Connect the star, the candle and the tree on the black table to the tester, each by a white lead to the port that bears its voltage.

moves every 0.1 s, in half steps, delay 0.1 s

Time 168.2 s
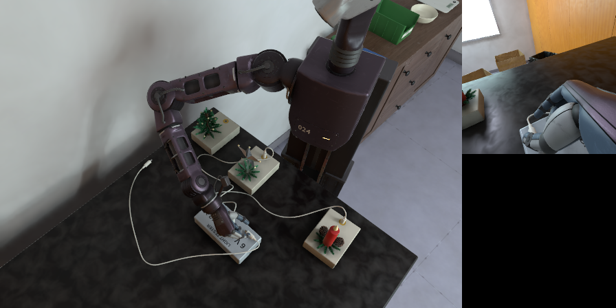C555 R514745352570570512508509401015t513520605i513558606m505536563r492533555l482533550e457683423

R490478499525500530500
R492484499525506532500
R494488499521516532500
R496494500515522530500
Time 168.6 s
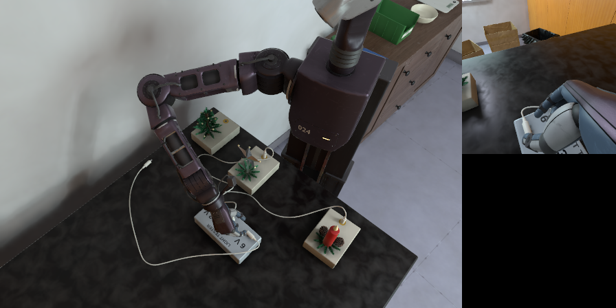C555 R512742352555581521498526404016t513520605i513558606m505536563r492533555l482533550e454672416

R498500500508528527500
R500502502500532524500
R501506506492534521500
R501508510488534521500
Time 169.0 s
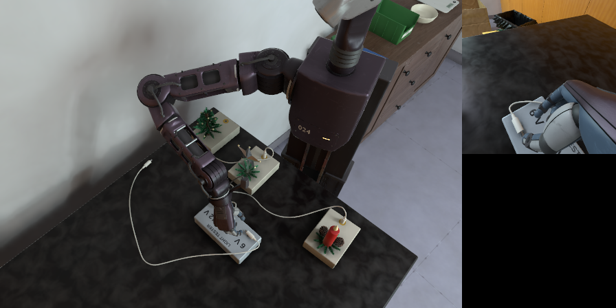C555 R511743353544589509473523406016t513520605i513559606m505537563r492533555l482533550e455676418

R501510512484532521500
R503512512482530518500
R507514511480526516500
R509516509483522514500
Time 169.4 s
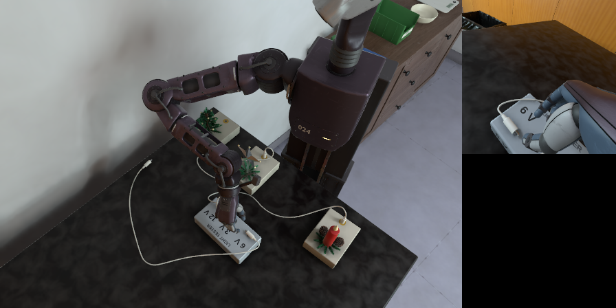C555 R511746355533594490453507412016t513520605i513559606m505537563r492533555l482533550e457684421

R514518503487516511500
R516520498489510507500e513530487
R513514495494506503500
hold
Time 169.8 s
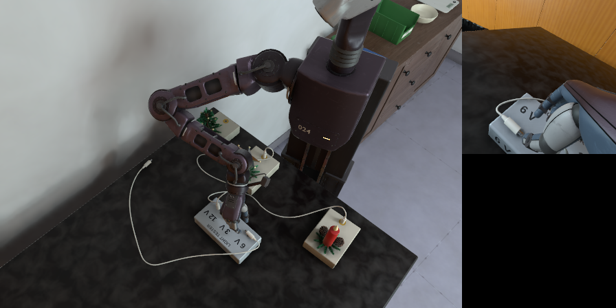C555 R513749354528594482447500415016t513519605i513559606m505537563r492533555l482533550e459690419

hold
R502500500
hold
R513508493
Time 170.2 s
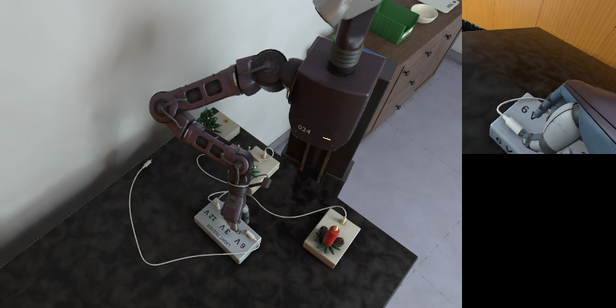C555 R513749354528594482447500415016t513520605i513559606m505537563r492533555l482533550e459690419

R528522483
R534532477
R530534481
R519526488
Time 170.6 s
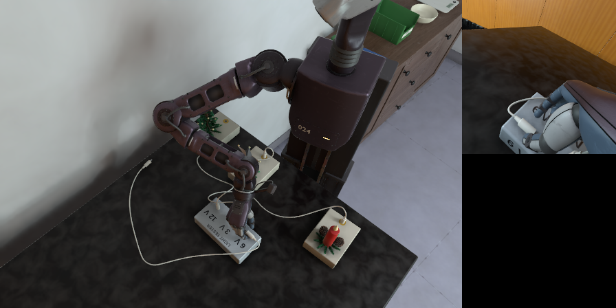C555 R518755350528594482447500415016t513520605i513559606m505537563r492533555l482533550e463696414

R508514497
R502504500
hold
Ri499500499
Rt500506500i500493499
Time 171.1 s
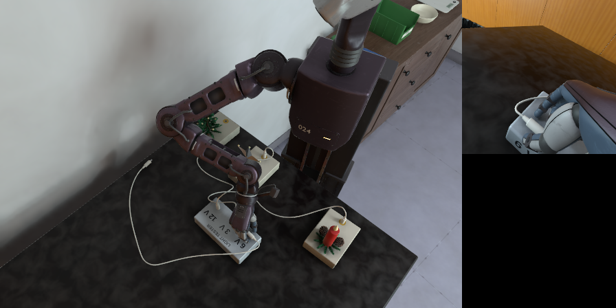C555 R519756350528594482447500415016t513520604i513559606m505537563r492533555l482533550e463698413

Rt500505500i500494500
hold
Rt499506500i500496500
Ri500494500
